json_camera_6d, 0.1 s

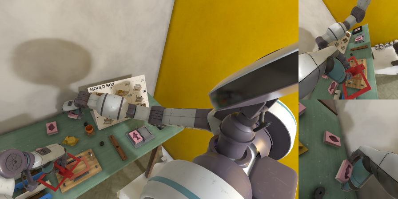R -512 93 1090, -9 43 90, -98 -20 0, 76, tips 22 10 154, 30 107 155, 6 107 154. L -387 289 673, -14 73 67, -39 58 -71, 6, tips 21 -45 153, 30 -71 154, 6 -72 154. Camera 936, 15 -72 -68
{"right": {"position": [-0.512, 0.093, 1.090], "rotation": [-0.182, 0.880, -0.438, -0.979, -0.202, 0.001], "gripper": 0.076, "thumb": [0.022, 0.010, 0.154], "index": [0.030, 0.107, 0.155], "middle": [0.006, 0.107, 0.154]}, "left": {"position": [-0.387, 0.289, 0.673], "rotation": [0.909, 0.365, -0.201, -0.391, 0.582, -0.713], "gripper": 0.006, "thumb": [0.021, -0.045, 0.153], "index": [0.030, -0.071, 0.154], "middle": [0.006, -0.072, 0.154]}}

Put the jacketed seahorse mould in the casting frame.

{"right": {"position": [-0.497, 0.068, 1.048], "rotation": [-0.197, 0.876, -0.440, -0.977, -0.211, 0.017], "gripper": 0.061, "thumb": [0.022, 0.034, 0.151], "index": [0.029, 0.091, 0.154], "middle": [0.006, 0.098, 0.154]}, "left": {"position": [-0.387, 0.289, 0.673], "rotation": [0.909, 0.365, -0.201, -0.391, 0.582, -0.713], "gripper": 0.000, "thumb": [0.023, -0.065, 0.146], "index": [0.029, -0.056, 0.148], "middle": [0.006, -0.064, 0.151]}}
